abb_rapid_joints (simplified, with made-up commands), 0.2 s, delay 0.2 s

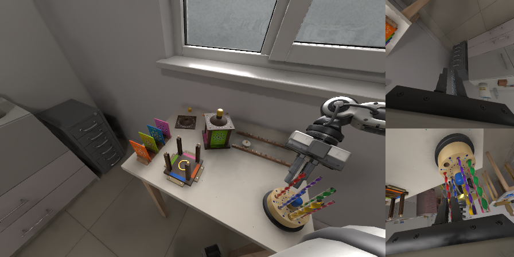R joints 68 101 -84 120 -49 88 70, 203 -314 141, -40 61 -68, -84 -54 0, 8. L joints 104 101 -85 125 -96 75 26, 390 421 255, 57 1 -82, -2 100 0, 12. Torso joints 421. Base. Camera 120 -21 472, 71 -18 -68, -25 -97 0
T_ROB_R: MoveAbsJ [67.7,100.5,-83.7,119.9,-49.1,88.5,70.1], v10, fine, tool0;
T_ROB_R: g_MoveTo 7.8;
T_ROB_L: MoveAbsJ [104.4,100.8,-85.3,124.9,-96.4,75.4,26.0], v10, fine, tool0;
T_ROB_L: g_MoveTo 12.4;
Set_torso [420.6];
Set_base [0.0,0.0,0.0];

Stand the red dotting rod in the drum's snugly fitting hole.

T_ROB_R: MoveAbsJ [66.6,99.8,-84.9,119.3,-50.0,86.8,68.9], v40, fine, tool0;
T_ROB_R: g_MoveTo 0.3;
